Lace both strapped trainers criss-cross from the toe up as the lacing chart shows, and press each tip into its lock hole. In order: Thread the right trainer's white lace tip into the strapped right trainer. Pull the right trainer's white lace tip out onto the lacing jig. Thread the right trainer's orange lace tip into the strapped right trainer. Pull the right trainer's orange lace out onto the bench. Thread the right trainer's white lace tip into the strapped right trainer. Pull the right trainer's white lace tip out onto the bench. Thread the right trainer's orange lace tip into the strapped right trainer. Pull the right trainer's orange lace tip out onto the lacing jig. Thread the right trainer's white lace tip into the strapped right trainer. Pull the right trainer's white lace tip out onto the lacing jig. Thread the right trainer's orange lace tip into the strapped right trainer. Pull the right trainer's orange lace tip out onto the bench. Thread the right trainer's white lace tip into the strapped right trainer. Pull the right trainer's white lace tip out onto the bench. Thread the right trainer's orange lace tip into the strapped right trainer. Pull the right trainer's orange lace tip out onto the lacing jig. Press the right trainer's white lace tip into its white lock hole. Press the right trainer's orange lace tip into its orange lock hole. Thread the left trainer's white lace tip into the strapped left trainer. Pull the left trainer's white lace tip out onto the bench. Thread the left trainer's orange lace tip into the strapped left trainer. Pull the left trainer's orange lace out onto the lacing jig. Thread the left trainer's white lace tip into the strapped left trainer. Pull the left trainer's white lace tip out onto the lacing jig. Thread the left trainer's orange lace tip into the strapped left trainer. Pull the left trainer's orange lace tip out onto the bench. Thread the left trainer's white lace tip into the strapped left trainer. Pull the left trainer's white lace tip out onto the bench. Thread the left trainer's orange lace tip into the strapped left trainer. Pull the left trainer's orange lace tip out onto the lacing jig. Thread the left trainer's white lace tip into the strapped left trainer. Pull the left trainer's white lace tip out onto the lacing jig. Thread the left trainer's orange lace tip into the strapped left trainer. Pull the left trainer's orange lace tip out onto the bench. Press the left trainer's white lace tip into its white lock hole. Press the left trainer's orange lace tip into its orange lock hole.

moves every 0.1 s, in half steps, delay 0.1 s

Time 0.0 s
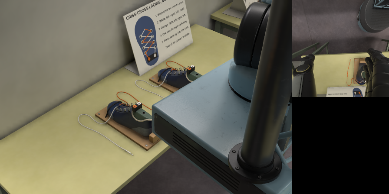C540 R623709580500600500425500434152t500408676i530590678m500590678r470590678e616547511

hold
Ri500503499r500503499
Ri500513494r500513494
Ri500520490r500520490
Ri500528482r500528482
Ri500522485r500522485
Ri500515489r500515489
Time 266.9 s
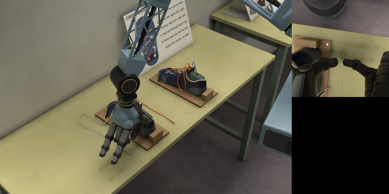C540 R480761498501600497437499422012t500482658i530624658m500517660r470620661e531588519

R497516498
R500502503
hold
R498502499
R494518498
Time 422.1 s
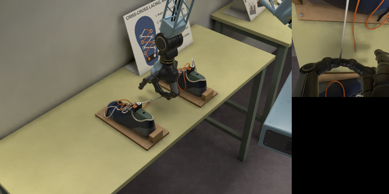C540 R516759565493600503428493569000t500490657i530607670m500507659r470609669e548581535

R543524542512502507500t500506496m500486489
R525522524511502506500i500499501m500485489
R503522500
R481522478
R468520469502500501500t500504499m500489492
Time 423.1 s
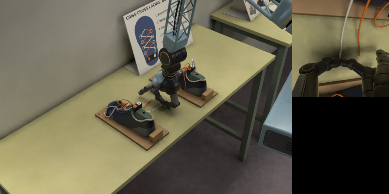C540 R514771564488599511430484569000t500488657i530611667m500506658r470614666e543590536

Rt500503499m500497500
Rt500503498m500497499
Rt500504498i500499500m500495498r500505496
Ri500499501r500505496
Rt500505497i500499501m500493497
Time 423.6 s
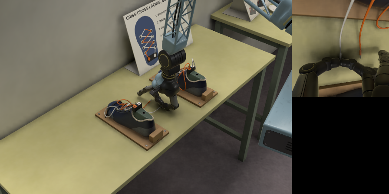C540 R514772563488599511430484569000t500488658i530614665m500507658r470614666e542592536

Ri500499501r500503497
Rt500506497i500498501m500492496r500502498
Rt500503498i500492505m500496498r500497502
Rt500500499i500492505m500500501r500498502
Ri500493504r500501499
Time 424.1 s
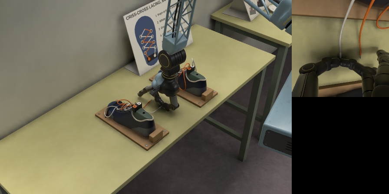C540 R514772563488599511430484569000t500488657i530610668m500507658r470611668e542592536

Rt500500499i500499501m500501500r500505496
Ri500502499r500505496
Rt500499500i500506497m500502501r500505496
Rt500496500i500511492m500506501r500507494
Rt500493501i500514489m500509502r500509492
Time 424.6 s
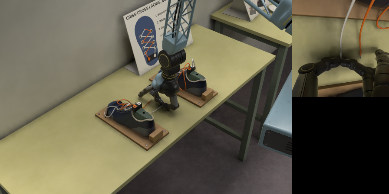C540 R514772563488599511430484569000t500487657i530610669m500508658r470615665e542592536

Ri500513490m500509502r500508493
Rt500494501i500509493m500507501
Rm500503500r500503498
Rm500501500
R500500500t500497502m500499500
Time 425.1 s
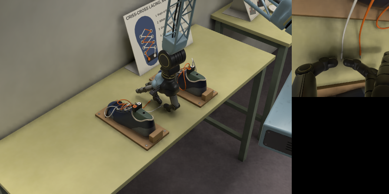C540 R513772563488599511430484569014t500481657i530625657m500518660r470625656e542592536

R496492502498498499500t500498502
R491480506497496498500
R475474514496488495500t500501501m500499500
R460474523493480492500t500502500
R444476531490472487500
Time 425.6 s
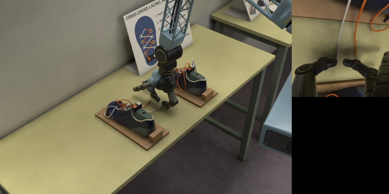C540 R510768565490599508425487565014t500480659i530625657m500517660r470625657e542590535

R435478536488468486500
R450486527491476488500
R479494512496488495500
hold
hold
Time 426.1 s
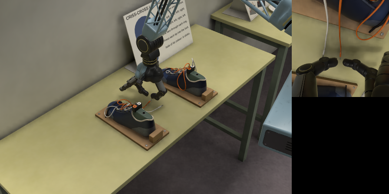C540 R500764571498600501413498550012t500481658i530625657m500516660r470625657e541593535

R493516492
R488534486500502500500
R489538484
R493530490
R496522495502500501500
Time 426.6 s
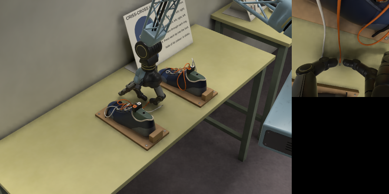C540 R498770569498600501414498551012t500481658i530625657m500516660r470625657e538597535

R500518497
R500510500
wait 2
R500506500
Rm500499500
Rt500503501m500495501
Rm500495500
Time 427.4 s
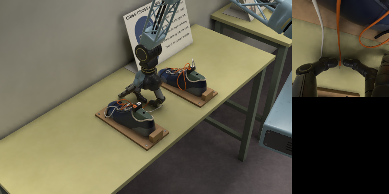C540 R498773568498600501414498551011t500482657i530625657m500516660r470625657e537599535

Rt500504501m500495500
Rt500503501m500495500
Rt500503501
Rt500503501m500496501
Rt500503501
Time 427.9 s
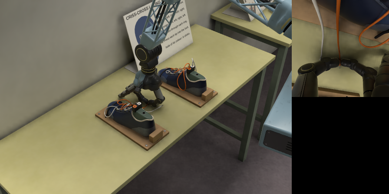C540 R498773568498600501414498551000t500486657i530625657m500509660r470625657e537599535

Rt500501499m500496498r500499501
Ri500498502r500498502
Rt500502499i500497503m500494497r500497503
Rm500495498r500497503
Ri500497502m500495498r500497502
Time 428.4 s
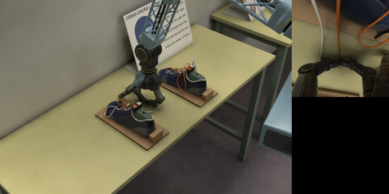C540 R498773568498600501414498551000t500487657i530623658m500508659r470623658e537599535

hold
R500504500t500504499i500497502m500493497r500498501
R504490508500504500500i500494504
R511474518500508503500t500505498i500494505m500492496r500501499
R521460536502512504500t500506497i500495504m500491495r500502498
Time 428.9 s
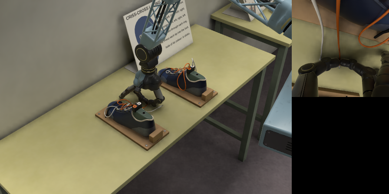C540 R498772569498600501414498552000t500487657i530618662m500507660r470616664e537599535

R528452549501516506500i500496503m500490494
R530450560502520507500
R534450565501522508500t500507496i500497502m500488493r500504497
R535450566504524508500
R537450570504524508500t500508496i500497502m500487492r500504497
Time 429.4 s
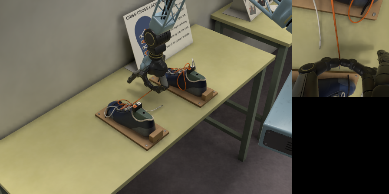C540 R504760581493600504423492564000t500487657i530612667m500507660r470613667e548589540

R536450569504524508500
R535450566504524508500t500509495i500497502m500485491r500501499
R528454556504530508500
R517460540507538508500t500510494i500497502m500484489
R494470511508548509500t500511494m500483489r500501499
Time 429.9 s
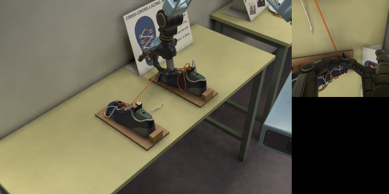C540 R513747598487599510441484579000t500487658i530609669m500507660r470613667e559581544

R475480484511556508500
R466488469512556507500t500512493i500498501m500482488
R464496461512550504500i500497501m500481487r500503498e416496412
R466498462510544503500t500513492i500497502m500480486r500503498e419504412
R464498461510542503500e416510405
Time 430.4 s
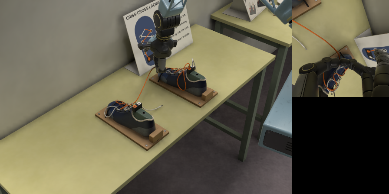C540 R508742595488596524484474595000t500488658i530605671m500507661r470610669e546576529

R463500460510542503500i500498501m500478485r500501499e414518398
R464502461510542500500e414526391
R468502463510540500500t500514491i500497501m500477484r500499501e418532389
R468498466511538498500t500515490i500498501m500476483r500497502e426536389
R468500466511538498500i500498501m500476482r500496503e433540392
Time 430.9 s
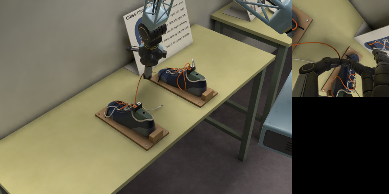C540 R499742586496594535521467592000t500488658i530602673m500507661r470612667e526580504

R466500465510538497500t500516490i500497501m500475482r500497502e439546394
R466502462510544497500e440556393
R466500459511550496500t500517489i500497502m500474481e442568387
R464500458512554494500m500473479e447580388
R462500454513560492500e452590397
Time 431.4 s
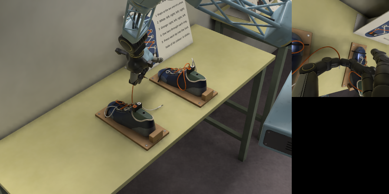C540 R491742577512591540554460574000t500488658i530598674m500508661r470606672e511592478

R464498451513568490500t500518488i500497501m500472479e458604413
R468498449511574488500e466608439
R476500449510578487500e475602476
R484500451508580486500e484588508
R494502448506580485500
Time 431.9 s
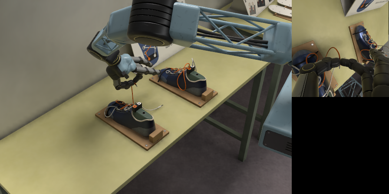C540 R483741564542585533582449525000t500488659i530595676m500508661r470605672e502616460

R503502442502582484500e494572545
R512504441499576484500e497562548
R518508449497560488500
R517510460496538492500
R511506478496518495500
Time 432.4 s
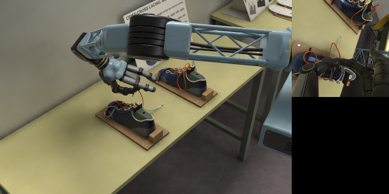C540 R485741549563577500573440468000t500488659i530595676m500508661r470605672e500631467

R505502494497506498500
hold
hold
hold
hold
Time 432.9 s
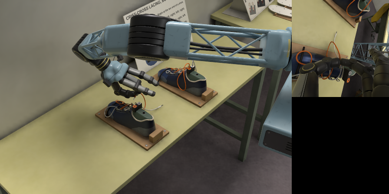C540 R486742546565576494569438463000t500488659i530595676m500508661r470605672e501632469

hold
hold
R493502482
R485502464
R481502456
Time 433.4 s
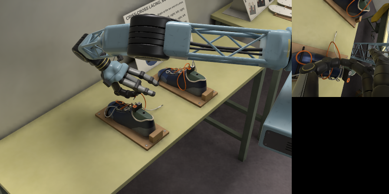C540 R486742545565576494569438464000t500488659i530595676m500508661r470605672e501632469

R485504464
R491510476
R494514485
R498510493
hold
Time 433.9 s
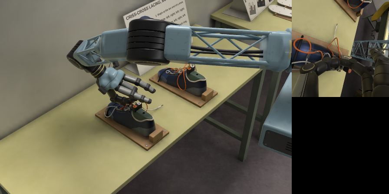C540 R482744537565576494569438464000t500488659i530595676m500508661r470605672e500633464

hold
hold
R496500495
R496500489
R494502485
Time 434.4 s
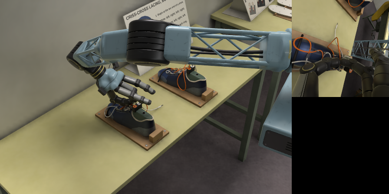C540 R482745537565576494569438464000t500488659i530595676m500508661r470605672e500633464

R494502485500502500500
R495502486500506497500
R497502490499514492500
R499502494497524488500
R501502498496530485500
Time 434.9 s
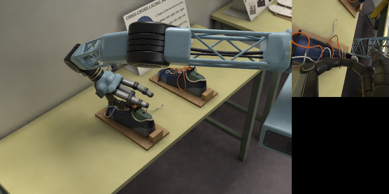C540 R481745533566574491566436460000t500488659i530595676m500508661r470605672e500635464

R502502497495534484500
R502502497494532485500
R503502500493520490500
R502502501496508495500
hold
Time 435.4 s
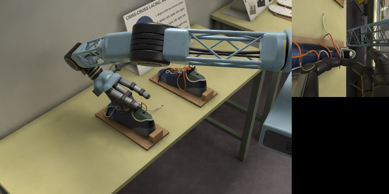C540 R481745532570565471546428449000t500488659i530595676m500508661r470605672e502643478

hold
hold
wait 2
Rr500504497
Rt500512491i500507497m500479485r500505496
Rt500501497i500520489m500495494r500514490
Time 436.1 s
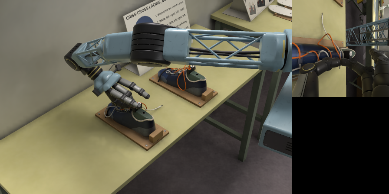C540 R481745532570565470545427449000t500488659i530595676m500508661r470605672e502644479

Rt500494499i500523486m500507498r500514490
Rt500493500i500520487m500510499r500520484
Rt500492500i500513490m500511500r500511490
Ri500508494m500505501r500505496
Rt500496500r500505496
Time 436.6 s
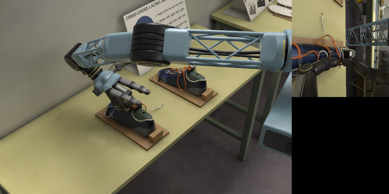C540 R481745532570565470545427449010t500483658i530622660m500516660r470621660e502644479

Ri500503497
Rt500498501i500501499m500499500r500503497
R500500500
R497496500
R492492501t500499501r500503497
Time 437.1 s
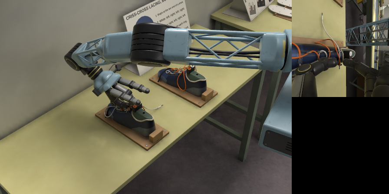C540 R481745532570565470545427448014t500480657i530625657m500517660r470623659e502644479

R486486505500496503500t500500501e496496492
R486482505503486510500t500501500
R490476500503466522500t500502500
R495474496503444532500
R499478492499428534500
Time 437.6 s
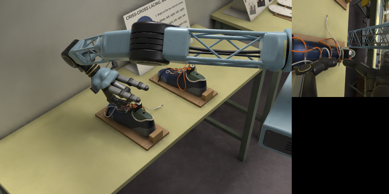C540 R478742533568570479556432454014t500480658i530624657m500517660r470622659e501638473

R500484490498416533500
R502490491493412530500
R504490491490410527500
R505492494486412525500
R505494494484414521500
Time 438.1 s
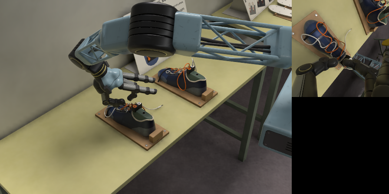C540 R478739532546588515587452512012t500481658i530624657m500516660r470622659e503612447

R502494494480416517500
R504494495476416512500
R502494497474416508500
R502496497474416505500
R500496497472416501500
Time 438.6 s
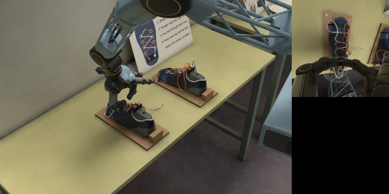C540 R478738531518596520555473579012t500481658i530624657m500516660r470622659e512586454

R500496500471414496500
R498496499472414491500
R497496498472414487500
R497498498474414481500
R497500498478414479500
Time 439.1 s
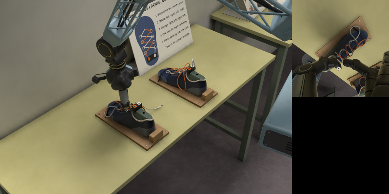C540 R477737530513599507481495598012t500481658i530624657m500516660r470622659e520576479

R496506495484414475500
R498514496488412476500
R497514498493434482500
R500508500499470492500
hold
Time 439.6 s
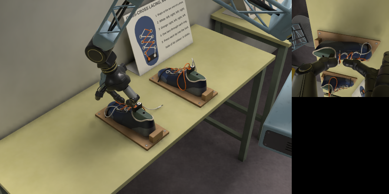C540 R476739529527596510421517559012t500481658i530624657m500516660r470622659e518581485

hold
R500502500503502500500
R499512494515506496500
R498524486529512492500
R494528481536516489500
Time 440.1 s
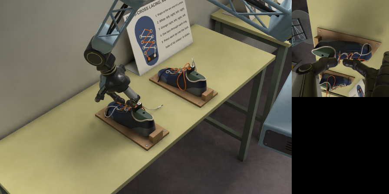C540 R477740529529595514420516558012t500481658i530624657m500516660r470622659e516583482

R495528484536514489500
R500524493526510492500
R504520498515504494500
R505518504507502498500
R508516506
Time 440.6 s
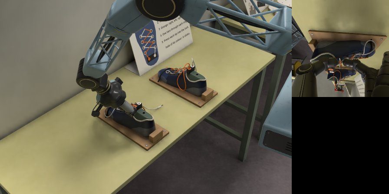C540 R476746527539587532428506569012t500481658i530624657m500516660r470622659e508596462

R505510504
hold
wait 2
Rt500501500m500499500r500502498
Rt500505500m500495500
R502500501
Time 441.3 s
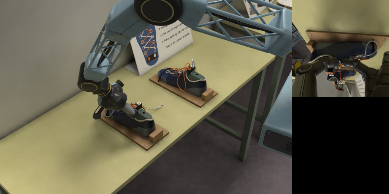C540 R477748527539586533428506569012t500481658i530624657m500516660r470622659e507598462

Rt500505500m500495500r500503497
Rt500504500m500495500
Rt500504500m500495500
Rt500504500m500500499
Rt500505497i500498502m500490495r500502498
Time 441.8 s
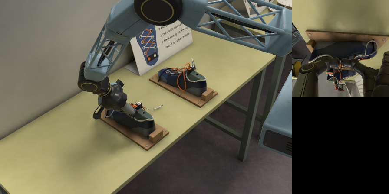C540 R477748527539586533428506569001t500487658i530624657m500511661r470621660e507598462

Rt500511492i500494505m500480487r500499501
Rt500516488i500493506m500471480r500495504
Ri500492506r500493505
Ri500492506r500492506
Rt500517487i500492506m500471479r500492506
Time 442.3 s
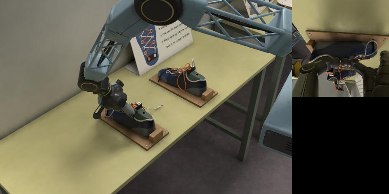C540 R477748527539586533428506569000t500488659i530618663m500511661r470616664e507598462

Ri500492505r500492505
Ri500492505r500494504
Ri500492505r500498501
Ri500492505r500496502
R498500496i500492504
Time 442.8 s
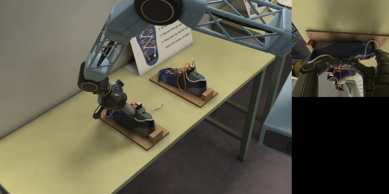C540 R477748527539586533428506570000t500488659i530606671m500511661r470606671e507598462

R495498494
R490498487r500496502
R487498480i500496501r500496502
R480500473498500503500
R474500465495498506500t500518487i500497501m500470478r500496502
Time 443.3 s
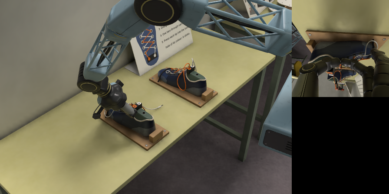C540 R477748527539586533429506570000t500488659i530597675m500511662r470601674e507598461

R474502468490498510500t500514492m500479486r500497501
R477504470484500518500t500512493i500502500m500482489r500498500
R472508474483502522500t500509494i500504498m500485491r500501499
R463512472485504524500t500507495i500507497m500488493r500505497
R452518471488508523500t500505497i500508496m500491496r500508496
